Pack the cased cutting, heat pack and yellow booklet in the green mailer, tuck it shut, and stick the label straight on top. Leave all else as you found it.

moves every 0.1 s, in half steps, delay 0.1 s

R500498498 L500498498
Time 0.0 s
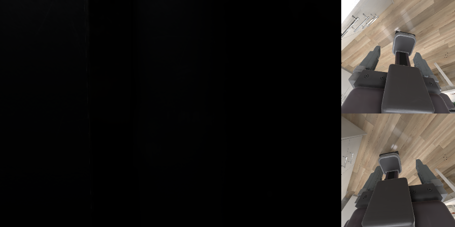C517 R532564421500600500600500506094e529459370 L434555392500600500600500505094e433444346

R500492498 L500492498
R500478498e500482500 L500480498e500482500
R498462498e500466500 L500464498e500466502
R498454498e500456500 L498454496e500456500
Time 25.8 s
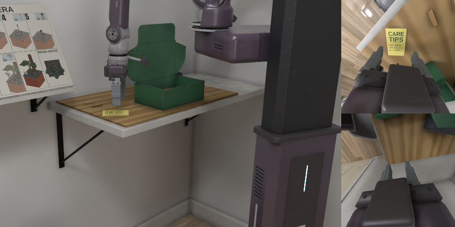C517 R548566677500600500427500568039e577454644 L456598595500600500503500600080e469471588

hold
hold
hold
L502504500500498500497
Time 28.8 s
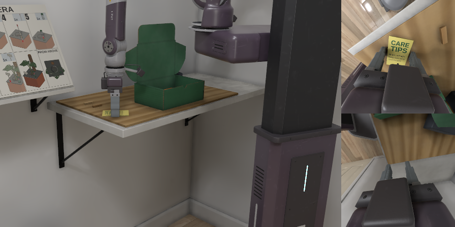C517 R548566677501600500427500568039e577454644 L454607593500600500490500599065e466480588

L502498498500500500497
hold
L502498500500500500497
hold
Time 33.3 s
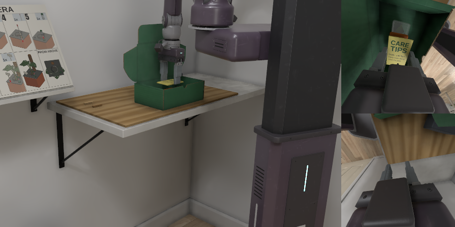C517 R548566677500600500427500568039e577454644 L501591640500600500573500432058e505463628

L500522500
L502510498500500500514
hold
hold
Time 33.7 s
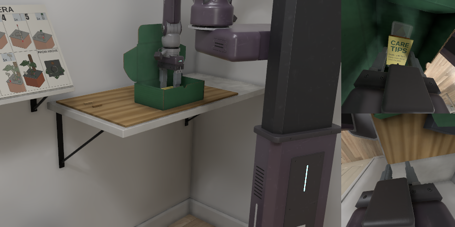C517 R548566677500600500427500568039e577454644 L501597640500600500573500432065e504469631

hold
L500496498
L500486498
L502474498500500502500
L502452498
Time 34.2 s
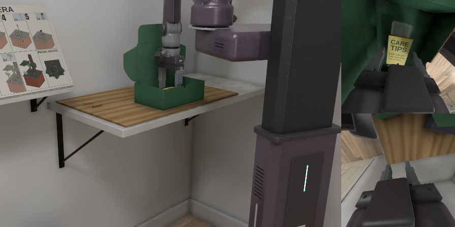C517 R548566677500600500427500568039e577454644 L501596640500600500573500432072e504468630

L502436496
L502442496500500500500
L502458498
L502478498
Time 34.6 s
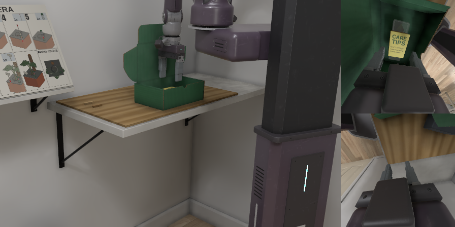C517 R548566677500600500427500568039e577454644 L501585640499600501573501432072e506458625

hold
hold
hold
B500500501
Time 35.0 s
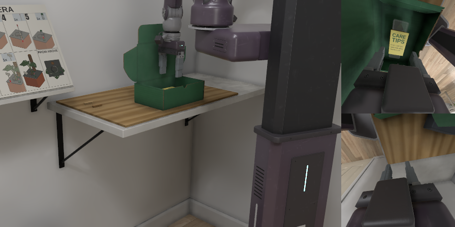C517 R548566677500600500427500568039e577454644 L501582640500600500573500432072e507455624

B497500509
B492499524
B487498540
B482497553
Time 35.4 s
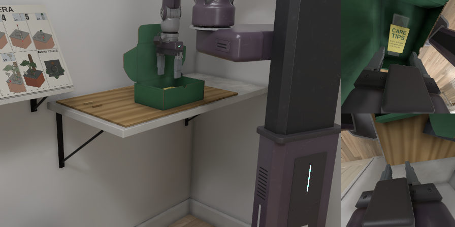C517 R542566673500600500423500563039e574454641 L498582632500600500577500437072e505455616

B479497563
B477496568
B478496568
B479496563
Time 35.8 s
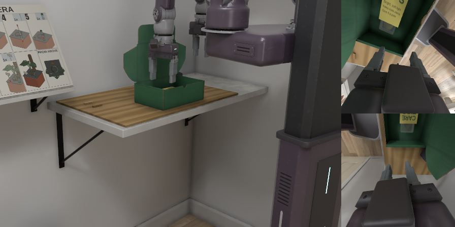C517 R530566658501600500413500549039e567454634 L493582610500600500587501450072e503455600

B483497554
B487498540
B492499524
hold
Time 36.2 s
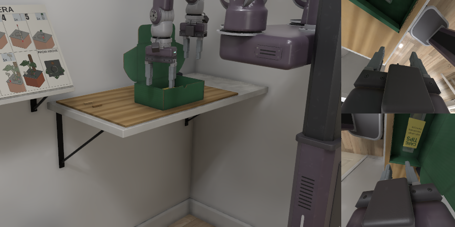C517 R522566645501600500407500536039e561454625 L492582592500600500593501464072e503456581

hold
hold
hold
hold
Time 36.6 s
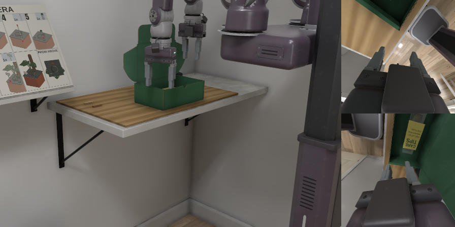C517 R521566645501600500407501536039e560454624 L492582592500600500593500464072e503456579

R504492506500504502500 L492488500
R503484522502508502500 L478478505502504502490
R504474544502514504500 L457460514504508502500
R507466564502520506495 L439446521504512504478
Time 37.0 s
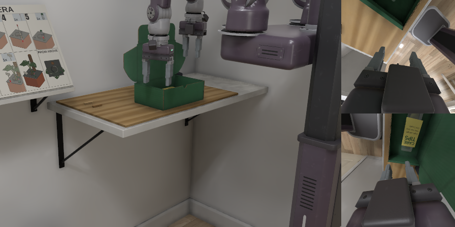C517 R521564648499600501408499539039e561453625 L489579593499600501593502462062e503454578

R508460577504524506500 L426434532504516506500
R508460583504526508497 L422432538506520506486
R502466586497524512500 L423434550512524501500
R494478586491522520500 L427442560520528495495
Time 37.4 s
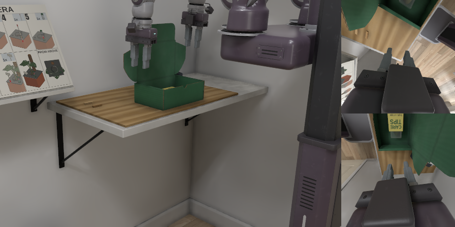C517 R522556664494600502417493555031e566451631 L472565600496600506587506451034e503449571

R484494579481518527500 L436456573531530490500
R478506569474512531500 L448468577537530486500
R480510549479508527500 L465480564533524486500
R487510527485504519500 L482490541522516491500
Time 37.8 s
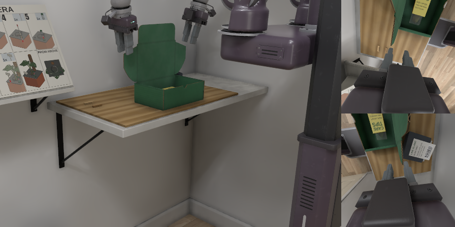C517 R519556681475596489426488566031e570457644 L460557616508596526575511435029e497452569

R496504510493502512500 L495498518512508497500
hold
hold
hold
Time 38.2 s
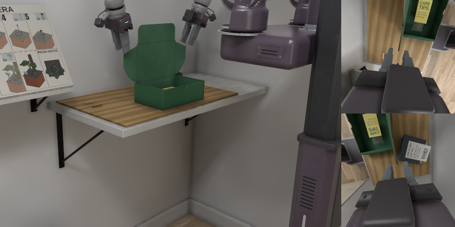C517 R518557683468594485428486568031e571460649 L458556620513594533572514432029e493456569

hold
hold
R500498498
R500498496 L500500496
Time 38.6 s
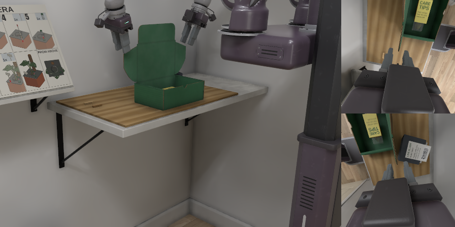C517 R517557683468594485428486568031e571461649 L458557620513594533572514432029e493456569

hold
L502498498
hold
hold
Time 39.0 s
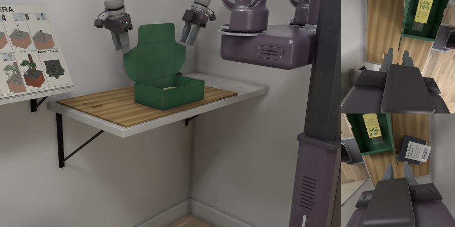C517 R517557683468594485428486568031e571461648 L458557620513594533572514432029e493456569

R500502498500498500494 L502504500500500500494
R500508496498498500500 L504508500
R498518492496500498494 L506518502498502498500
R496524492496500496500 L506526504496502496494
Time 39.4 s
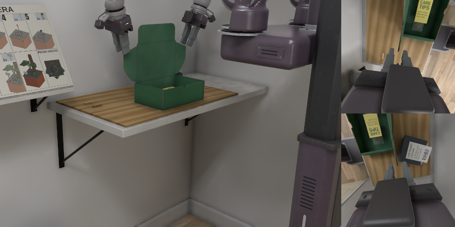C517 R517558683469594484427487567019e571461649 L458558620513594533572514432023e493457569

R494530492496500496497 L508532506496500496500
R494530492496500496500 L508530506496500496500
R496522492 L508522504496500496500
R498512494498500498494 L506512502498500498494
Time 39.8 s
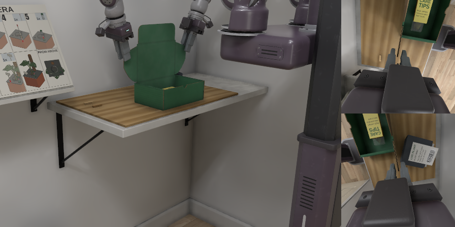C517 R515565681472594481427492568016e568466650 L459565622517594529572509431017e491462572

R500504496
R502502496500500500497 L502500498500500500497
hold
R502500498500500500497 L502498498500500500497
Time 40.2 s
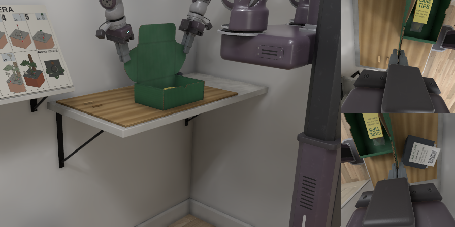C517 R515566681472594481427492568007e567468651 L460566622517594529572508431007e491464573

hold
R502500498500502500500 L502498498500498500500
R506500494498510498500 L506498494498490498500
R511500487496522498500 L514500491498478496500
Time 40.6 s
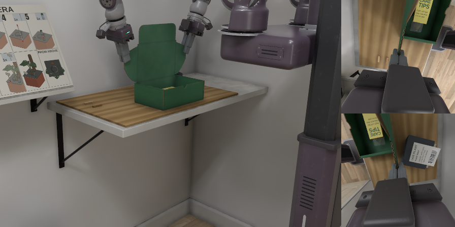C517 R515566680472594481428493569006e567468651 L460566622517594528573507432006e491464573

R517500477496542500500 L527500485500456496504
R522502467496558502500 L537502482504438496500
R520502459496568504500 L545502484506428496500
R516502457498574506500 L549502488506422498500
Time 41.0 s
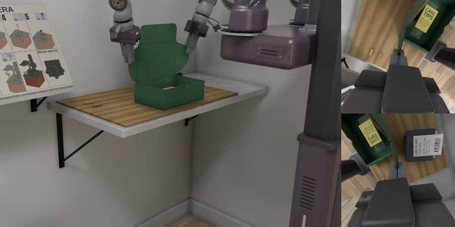C517 R519566676467594489455495589006e570463647 L465567618508593535593506463006e493458571

R510502458498576504500 L546504496504420496500
R504502460496576502500 L542506502502422496504
R498500462494574502500 L540504508502424496500
R494500462494572504500 L537504512502424496500
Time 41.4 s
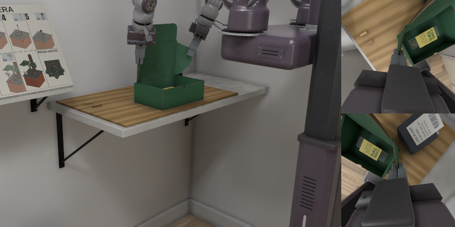C517 R521567668463593507509496600006e571456638 L473567618488592537598504521003e502451573

R488500461496572504500 L537502516504424494500
R486500461496574504500 L541504518504424494500
R486504463498566506500e473494479 L541506516508428496500e588554468
R490506467501554510500 L541510514514432501513
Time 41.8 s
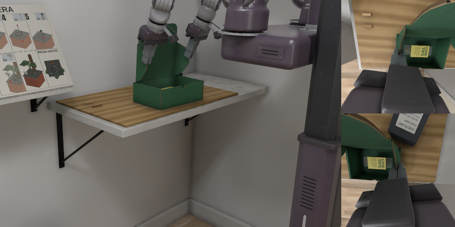C517 R518567661469592523558499581006e566453629 L480567621474592528575502566003e515454573

R495508478507536514500 L532512506518458507500
R503510484511516515500 L520514497517484513500
R509512486513506515500e519522481 L514514491515494517500e534542460
R511512487513504515500e500510492 L513514489515496519500e521522483
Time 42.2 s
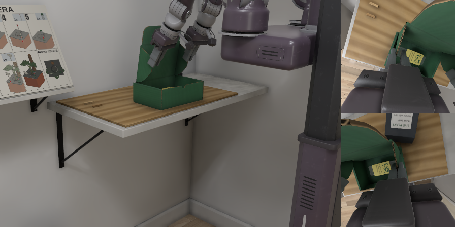C517 R518569656466587536575501567006e566457621 L485570621458586529554497584016e529466564

R508514490511502515500 L508514490515498519500e510506503
R508514492511500513500e502514494 L510514495517500519500e507506510
R508512492511498513500 L510510497519500519500e507512512
R508512492511500511500 L510510497519500521500e507518514
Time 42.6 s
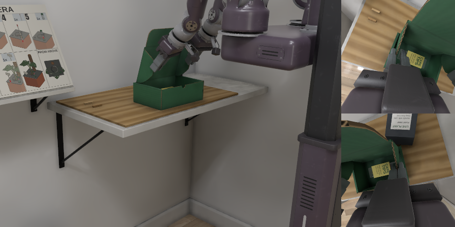C517 R519572655458579544575504566006e567460619 L487572620446575538553495584016e532469563

R510516493513500513500e496514494 L508514492521500525500e507528522
R512524491519500519500 L506520490528502537500
R515532489525500527500 L509528486535508552500
R513536489527500529500 L507532484535514558500
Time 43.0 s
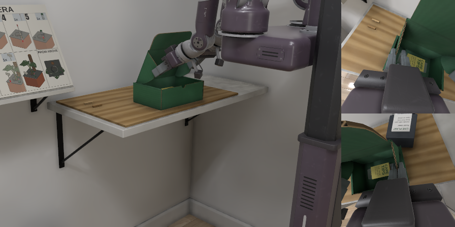C517 R522576652446565554574506567006e564471616 L489577618430547554558493581016e534482571

R510532491525500525500 L505530484531518556500
R506524492519500519500 L503522486522516543500
R504516494511500513500 L501514486515510529495
R504506498506500506500 L501506490507504514500e485540527
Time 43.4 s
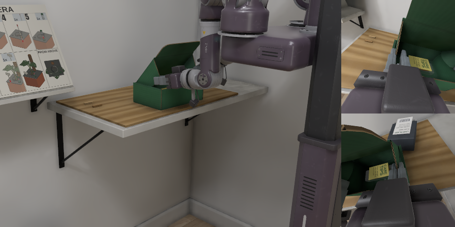C517 R523581651438549561573507568006e561483614 L489582616427516566567498574016e533501574

L502502494502500506497
Re549506482
Re549506482 L500498500500500500497
Re549506482
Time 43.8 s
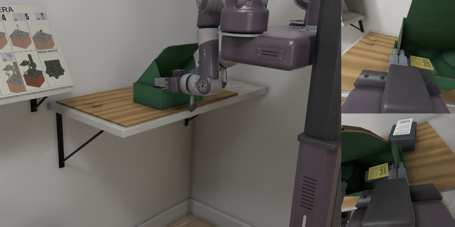C517 R523582651437547562573508568006e561486614 L489583615427512567568499574003e531507578

Re549506482
hold
hold
R502500498500500500514
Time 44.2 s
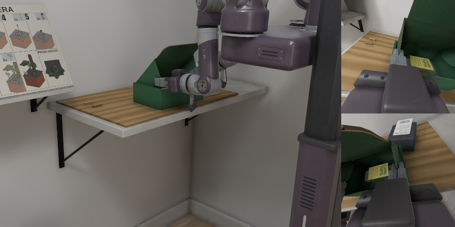C517 R523582651437547562573508568006e563486614 L489583615427512568568499573002e531506578

hold
hold
R506494492
R515488487
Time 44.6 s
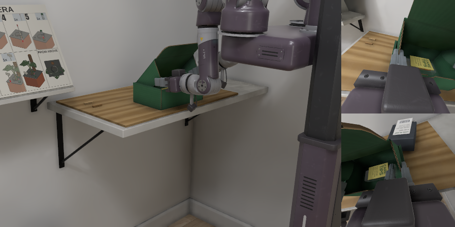C517 R524582650438547562573508568021e563486613 L489583615427512568568499573002e531506578

R529474483508490496500
R541456486520472491495
R546440498535450484500
R541428514549428478500
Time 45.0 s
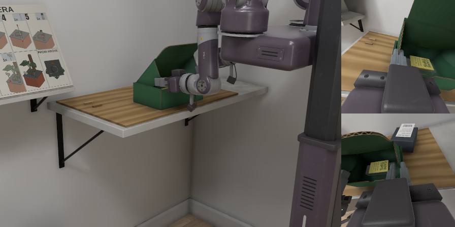C517 R530575648431545557563497578016e566482614 L489583615427512568568499573002e531506578

R529422521559412475500
R515418521563406473500
R499418516565406473500
R483422511563406473500
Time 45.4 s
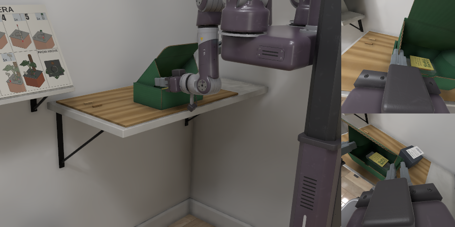C517 R534559651413542525503454589016e585468632 L489583615427512568568499573002e531506578

R468432494555418475500
R453446470545438480503
R437464441529460489500e474462461
R424478418512480495506e464480452
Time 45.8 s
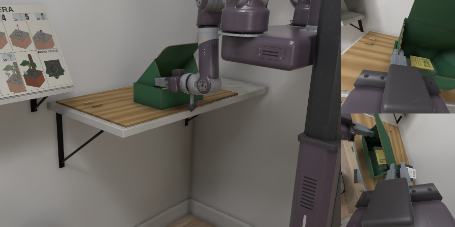C517 R524546646416553494452430553016e589451628 L489582615427512568568499573002e531506578

R419490408504492498500e459494446
R419498404500498502519e459504446
R432508410
R452520419500500500515
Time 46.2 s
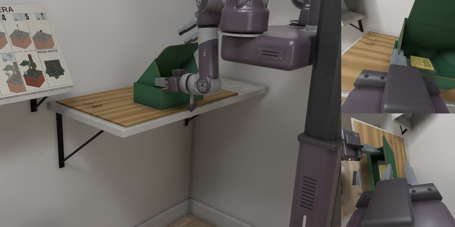C517 R509546629416554492450429550035e583451619 L489583615427512568568499573002e531506578

R473530441500500500500
R490540463498500500515 L502496500500500502504
R493546486
R490550499 L502496502498500502504
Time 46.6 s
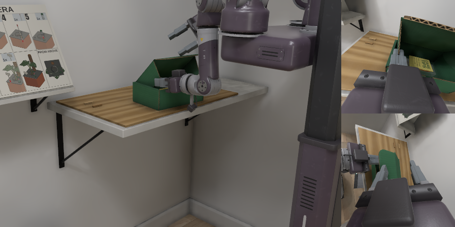C517 R504552619417555492449430550063e577455613 L489583614427512567568498574004e531507578

R485548511500500502500
R481546517
R481536519
R483524515 L504496498
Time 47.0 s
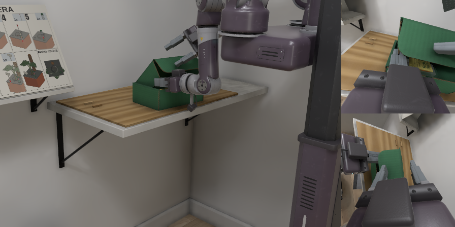C517 R500563622417555492449430550064e569466618 L489583615427513567568499574004e531506578

R492506508
R504488498
R510468493
R511452489 L504498500500500502504
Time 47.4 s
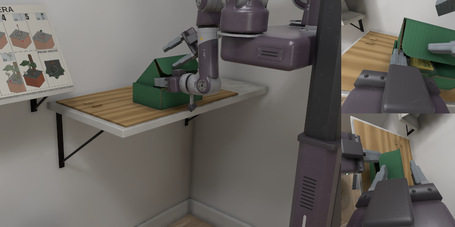C517 R500562622417555492449430550064e569466618 L489583615427512567568499574003e531506578

R506450492
R504462496
R502478500
hold
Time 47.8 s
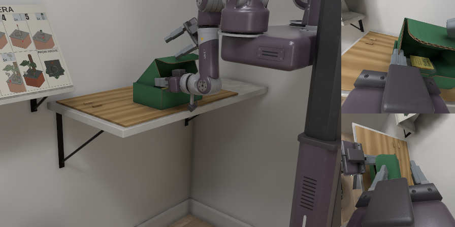C517 R501553621416554492450429550064e573458615 L489583615427512567568499574002e531506578

hold
L502498498500500502518
R502498498
hold
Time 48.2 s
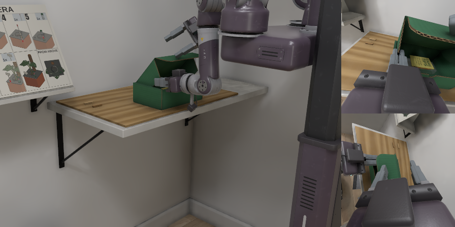C517 R500553621416554492450429550064e574458615 L489583615427512567568499574020e531506578

hold
hold
L506498494500502500500
L515496487
L523494477500510500500e492498500
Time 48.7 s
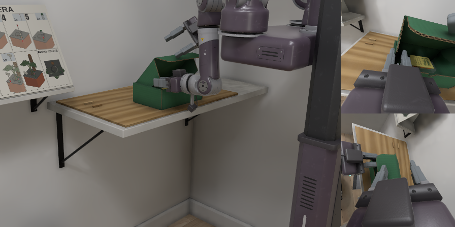C517 R500553621416554492450429550064e574458615 L490582614427512568568500573020e531507578

Re498498502 L531492472500526500500e464502492
L524496463500536500500
Re502500500 L506498456500540500500e381512444
L484496451500528498500
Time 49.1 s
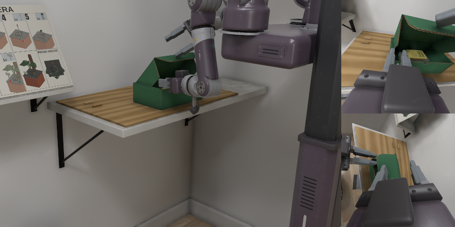C517 R501553621416554492450429550064e574458615 L495582607442513580581500559020e525507575

L460494454498510496500
L443498473495492490500
L434500499489476483496
L429500518487466479500
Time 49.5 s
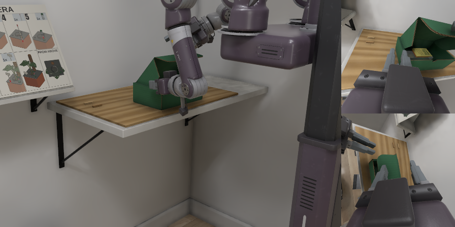C517 R500553621416554492450429550064e574458615 L486582600445519581582496557020e505505563

L428500528485464477500
L430500531487466479500
L432500531487470481495
L434500531487478481500
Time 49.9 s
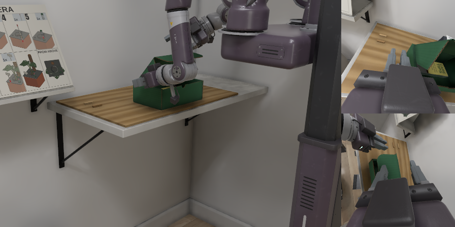C517 R501553621416554492450429550064e574458615 L470582607431535564566492575011e507494571

L436498535489488481500
L438500539489504483500
L444500545489522483497
L450500548491538484500
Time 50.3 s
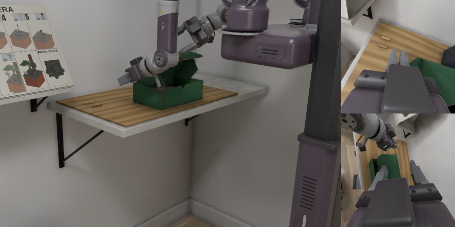C517 R501553621416554492450429550064e574458615 L456583615435549558562491578006e504487573

L453500552491552484500
L467500554493562488500
L489502556492568494493
R498500498500500498500 L517508555494574498500
